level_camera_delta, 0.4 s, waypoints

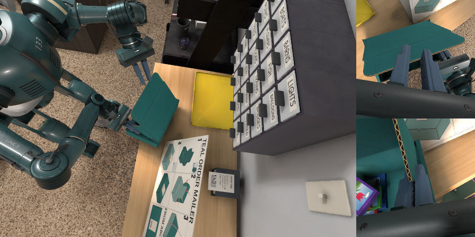R -92 804 239, 79 48 -38, -45 2 -89, 2. L -56 583 363, 32 81 -49, -81 -4 -58, 16. Base. Camera 917, 10 93 35, 99 -10 0

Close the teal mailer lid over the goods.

R501500499499501500498 L523537458505511498500 B500500500
